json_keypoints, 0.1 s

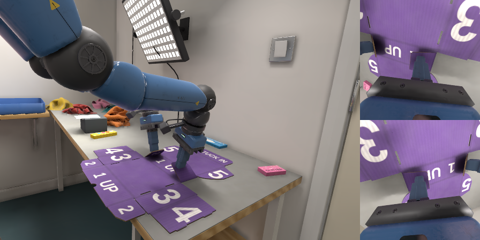R 601 -78 45, 0 30 -95, 1 95 30, 0. L 600 83 44, -1 -30 -95, 1 95 -30, 0. Base. Camera 210 -548 311, 61 76 -20, 79 -61 7
{"right": {"points": [601.5, -114.1, 159.5, 601.2, -87.1, 42.1, 601.4, -68.1, 48.2]}, "left": {"points": [601.4, 119.7, 158.5, 600.4, 93.0, 41.1, 600.1, 73.9, 47.1]}, "base": [0.0, 0.0, 0.000]}

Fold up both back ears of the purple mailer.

{"right": {"points": [601.4, -99.9, 137.0, 601.3, -72.6, 19.7, 601.5, -53.6, 25.8]}, "left": {"points": [601.6, 105.5, 136.0, 600.7, 78.6, 18.6, 600.5, 59.3, 24.8]}, "base": [0.0, 0.1, 0.000]}
